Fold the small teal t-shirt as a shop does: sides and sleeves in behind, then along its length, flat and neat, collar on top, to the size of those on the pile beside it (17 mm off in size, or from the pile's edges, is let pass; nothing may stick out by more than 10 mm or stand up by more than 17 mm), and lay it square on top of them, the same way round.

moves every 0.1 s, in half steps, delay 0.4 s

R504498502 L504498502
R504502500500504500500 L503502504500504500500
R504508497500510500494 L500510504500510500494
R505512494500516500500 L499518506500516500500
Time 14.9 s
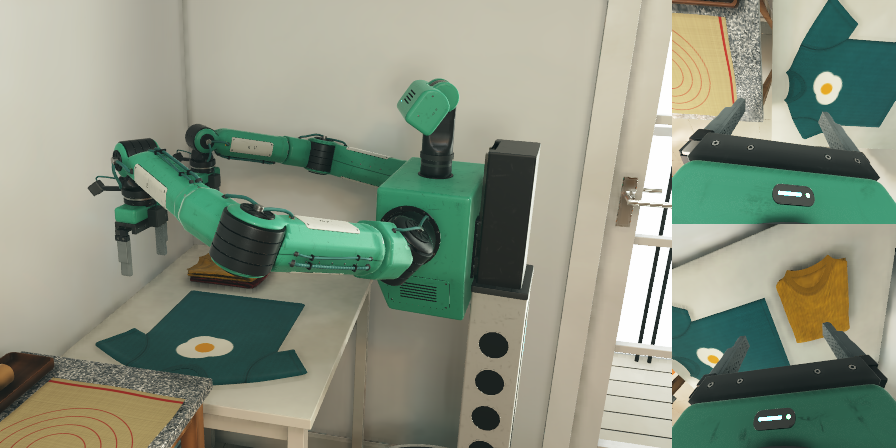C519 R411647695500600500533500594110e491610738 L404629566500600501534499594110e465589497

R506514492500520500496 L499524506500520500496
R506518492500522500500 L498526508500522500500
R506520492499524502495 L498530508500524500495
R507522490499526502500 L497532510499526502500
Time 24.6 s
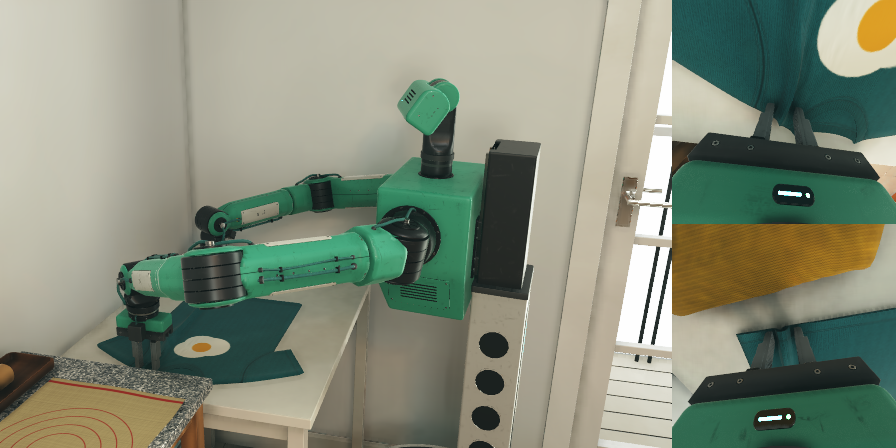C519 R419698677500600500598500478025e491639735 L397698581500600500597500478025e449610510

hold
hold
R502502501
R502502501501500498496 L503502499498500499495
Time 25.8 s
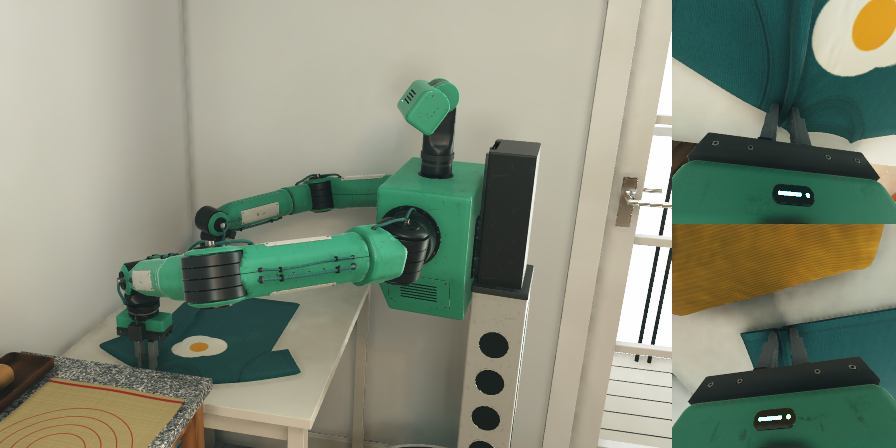C519 R419698677500600500598500478014e491639735 L397698581500600500597500477014e449610511

R504502502500500500493 L503504499500500500493
R502502501500500500504 L503504499500500500503
hold
R502502501500500500495 L503504499500500500495
hold
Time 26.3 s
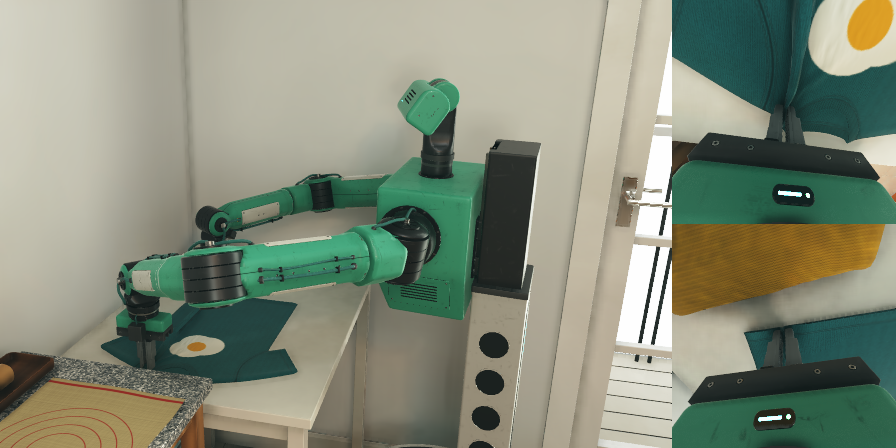C519 R419698677499600500598501478005e491639735 L397698581500600500597500477005e449610510

hold
hold
hold
hold
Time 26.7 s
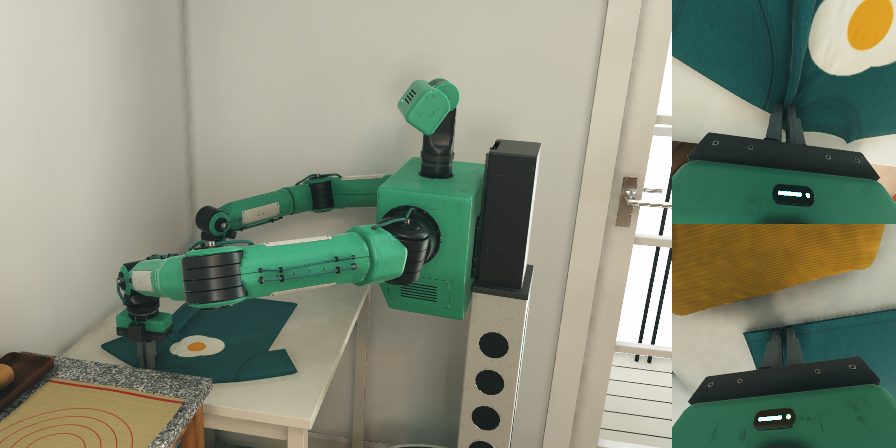C519 R419698677499600500598501478004e491639735 L397698582500600501597500477004e449610510

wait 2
R504490502 L504492500
R506478501 L504478500
R506466501 L504464500
R506456501 L506456501
R504450500 L506450501e502480501
R504446500 L506446501e505474498
R504442500 L504440500
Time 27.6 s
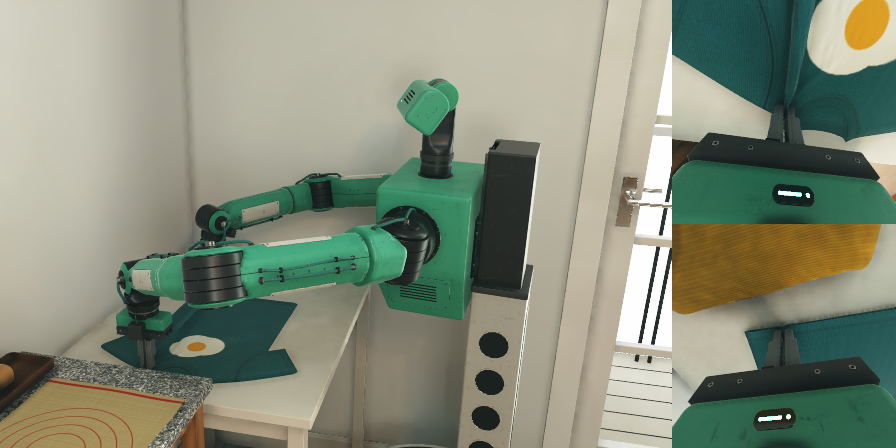C519 R420696677500600500598500478004e491637736 L397695581500600501597500477004e450609509

R506438501 L505438498
R507436499 L507436499
R507436499 L507436499
R506436501 L506434501
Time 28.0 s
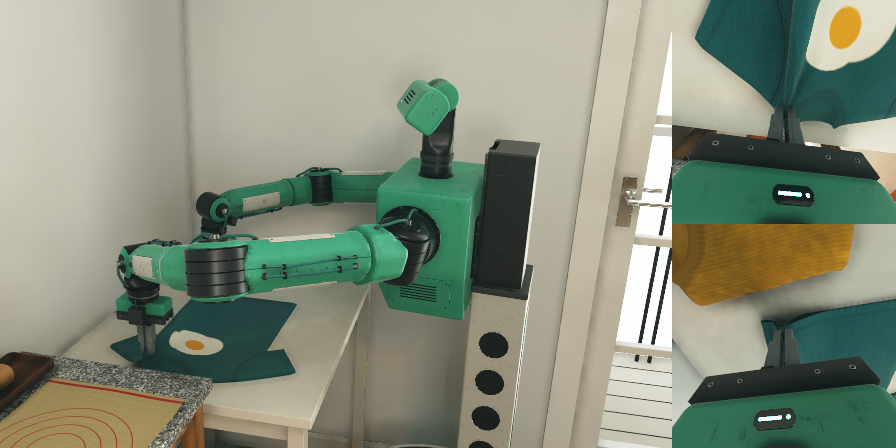C519 R420687677499600500598501478004e491633737 L398686581500600501597500477004e451606508

R506438501 L506438501
R506442501 L505440503e503474504
R507444499 L504444500
R506448501 L504448500
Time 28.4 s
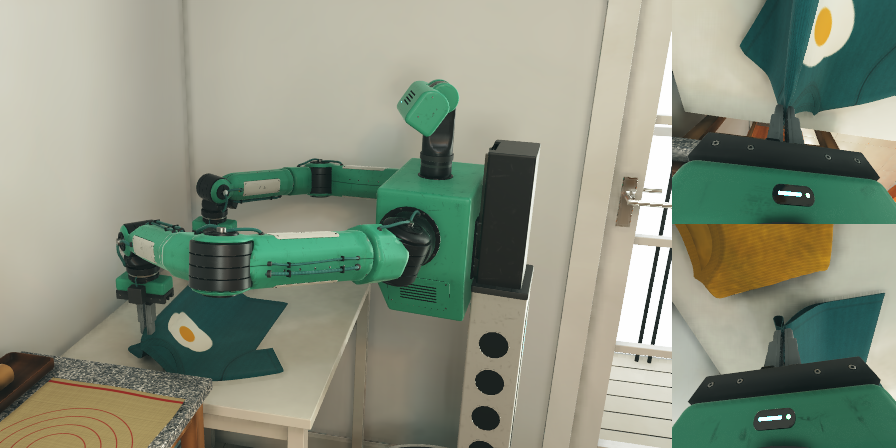C519 R421672676499600500598501478004e490625738 L399672581500600501597500477004e454601506

R504454500 L504456500
R504462500 L504462500
R504470500e497478496 L504468502e498496504
R504482502e497482496 L504478502e497494505
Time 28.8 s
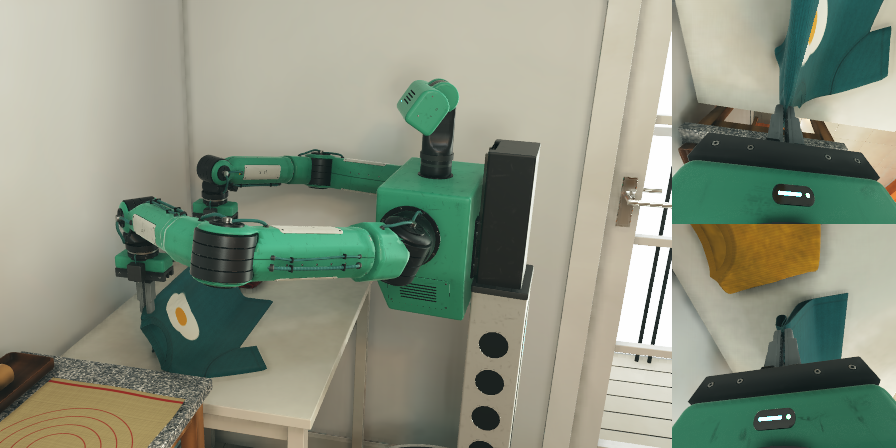C519 R422660676499600500598501478004e490619737 L400660581500600501597500477004e455597505

R504492502 Le497494505
hold
hold
hold
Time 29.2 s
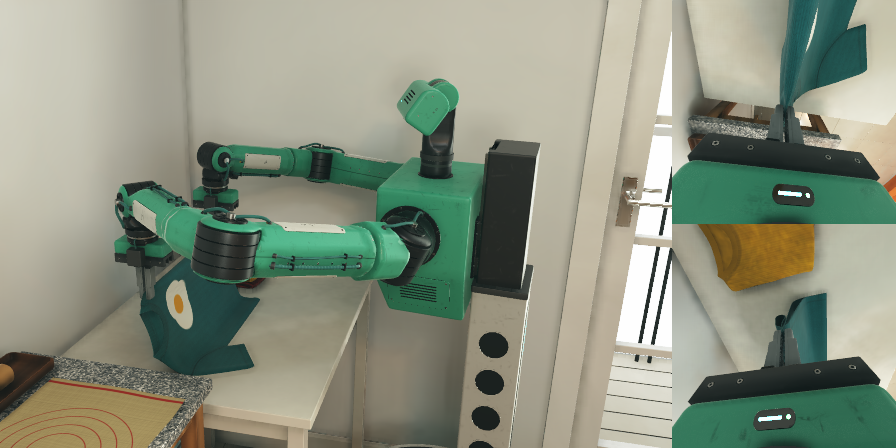C519 R422654676499600500598501478004e490616737 L400653581500600501597500477004e456596505

hold
hold
hold
hold
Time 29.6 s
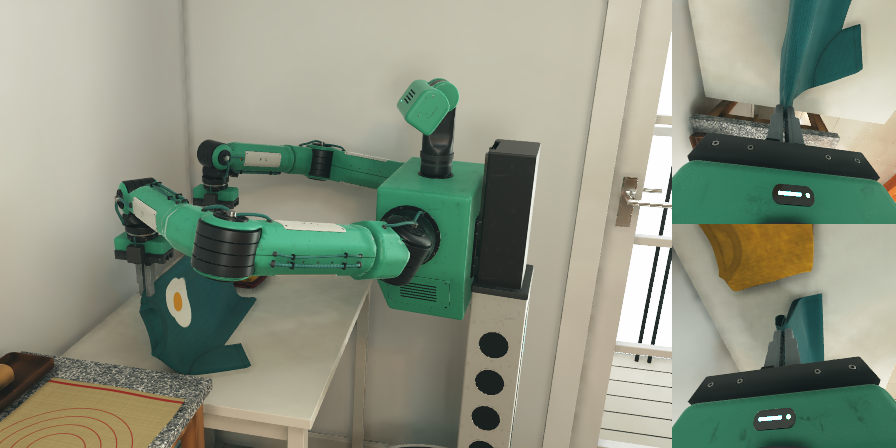C519 R422653676499600500598501478004e490615737 L400652581500600500597500477004e456595505

hold
R502494501 L504494502
R502484501e497488496 L504484502e497486505
R504472502e497476496 L504472502e497472505
R504460502500500500500e497466496 L502460501e495464504
R504452500e497458496 L503450499e495458504
R503444499e496450494 L503442499e497454505
R502454501e497460496 L504452502e497460505
R504460502e497464496 L504458502e495464506
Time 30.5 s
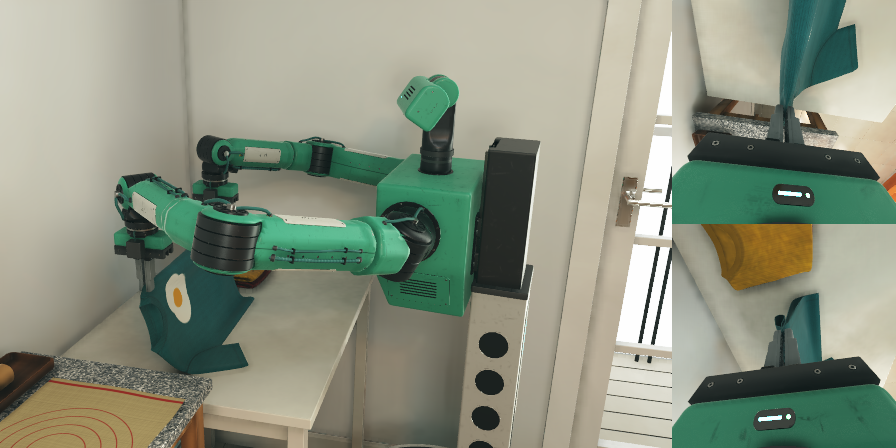C519 R422648676500600500598500478004e490610737 L400648581500600500597500477004e456590505

R504460502e497464496 L502460501e495462504
R504458502e497462496 L502458501e495460504
R504458502e497460496 L504458502e495458504
R504452502e497456496 L504452502e495456504
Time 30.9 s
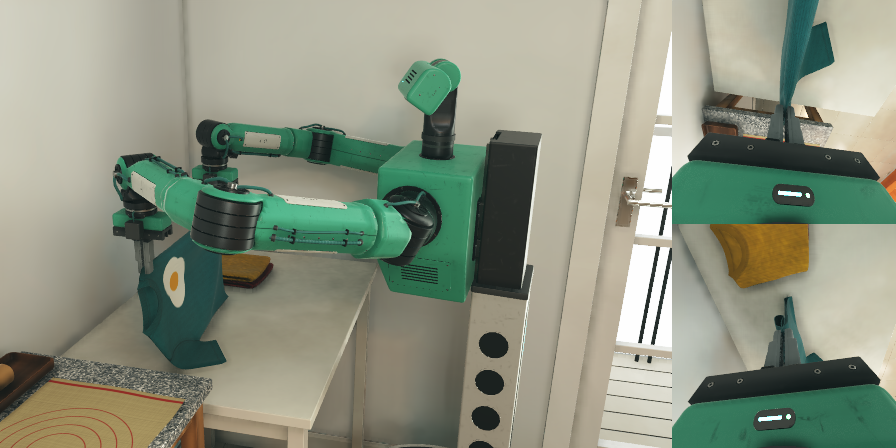C519 R422638676500600500598500478004e490601737 L400638581500600500597500477004e456581505

R502452501e497454496 L504450500e495454504
R502450501e497454496 L503448499e497452505
R504456502e497460496 L502456501e495458506
R504456502e497458496 L504456502e495458506
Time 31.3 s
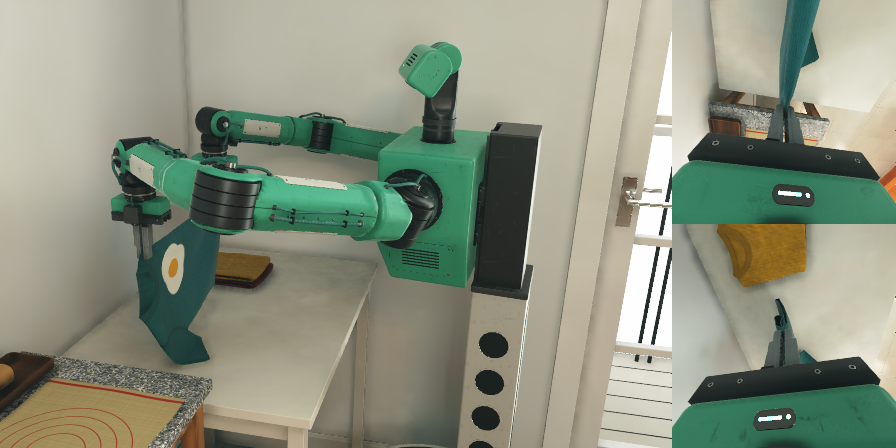C519 R422629676500600500598500478004e490592737 L400629581500600500597500477004e456572505

R504456502e497458496 L504456502e495456504
R504452502e497456496 L504452502e495454504
R504452502e497456496 L504450502e495454506
R504458502e497456496 L504456502e495454506
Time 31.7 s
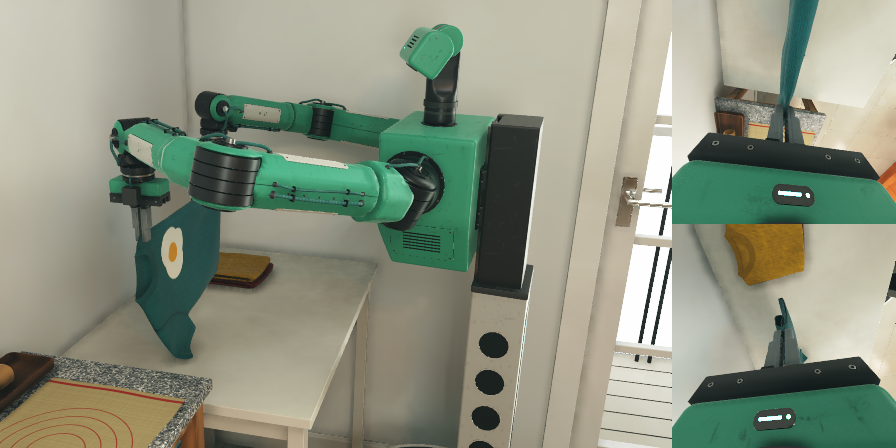C519 R422620676500600500598500478004e490582737 L400619581500600500597500477004e456563505

R504468502e499464497 L502468501e495460506
R502480501e497478496 L502480501e495476504
R502490501
hold
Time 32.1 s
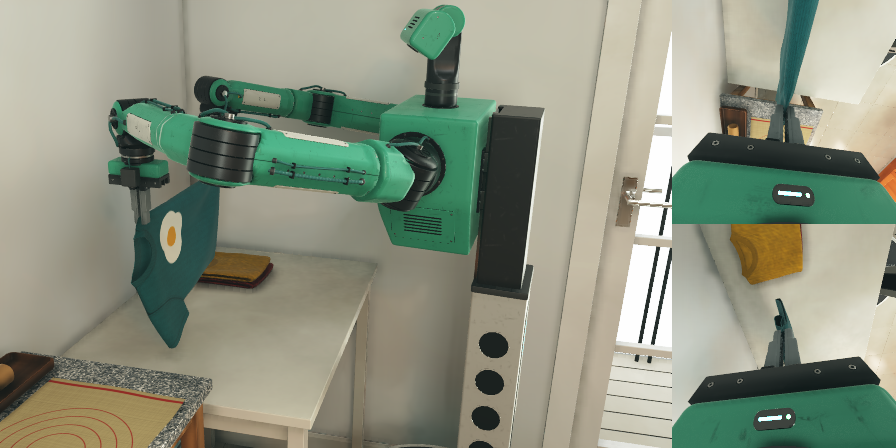C519 R422610676500600500598500478004e490573737 L400610581500600500597500477004e456553505

hold
hold
hold
hold
